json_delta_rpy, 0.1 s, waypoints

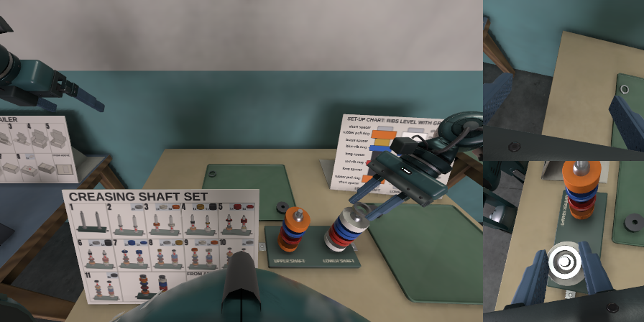R 321 -275 1039, -20 56 -81, 94 34 0, 34. L 502 409 1197, 61 0 -79, 0 -100 0, 110. Base. Head 0 41. Camera 113 0 1360, 75 0 -66, 0 -100 0

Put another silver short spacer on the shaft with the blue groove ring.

{"right": {"position": {"x": -2.1, "y": 0.0, "z": -16.0}, "rotation": {"roll": -0.2, "pitch": 0.0, "yaw": -0.4}, "grip": 0.21}, "left": {"position": {"x": 0.0, "y": -0.1, "z": 0.0}, "rotation": {"roll": 0.2, "pitch": 0.1, "yaw": -0.3}}, "base": {"forward": -0.1, "left": 0.1, "turn_left": 0.0}, "head": {"pan": -0.2, "tilt": -0.1}}
